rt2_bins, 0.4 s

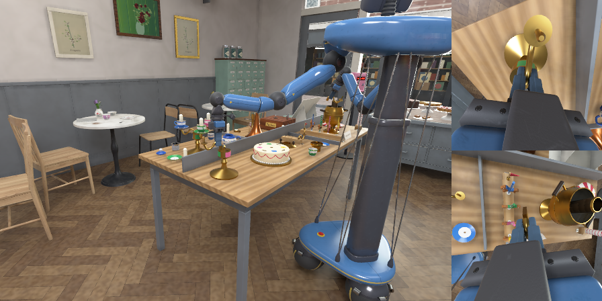R 661 -114 342, 52 9 -85, 72 -58 38, 11. L 5 834 179, -1 -1 -100, 98 22 -1, 11. Base. Camera -1256 945 555, 94 -11 -31, -12 -99 1

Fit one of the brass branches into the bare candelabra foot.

0 128 128 128 128 128 128 255 128 128 125 128 128 128 255 128 128 128
